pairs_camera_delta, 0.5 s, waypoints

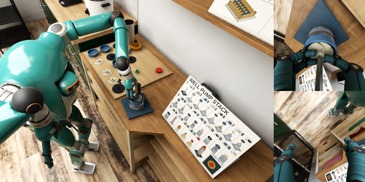R -273 181 635, 1 66 75, 10 -74 66, 126, tips 0 -75 146, 12 74 147, -12 74 147. L 0 35 1075, 32 75 58, 45 -66 60, 14, tips 0 19 130, 12 -14 130, -12 -11 130. Base. Camera 1730, -1 -66 -75

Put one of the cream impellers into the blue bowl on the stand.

R: position x=+0 y=+0 z=+0 | L: position x=+0 y=+0 z=+1 rotation rx=+0.1 ry=+0.1 rz=-0.1 grip=+12 thumb thumb_x=+0 thumb_y=+7 thumb_z=+0 index index_x=+0 index_y=-7 index_z=+0 middle middle_x=+0 middle_y=-9 middle_z=+1 | base forward=+0 left=+0 turn_left=+0.0
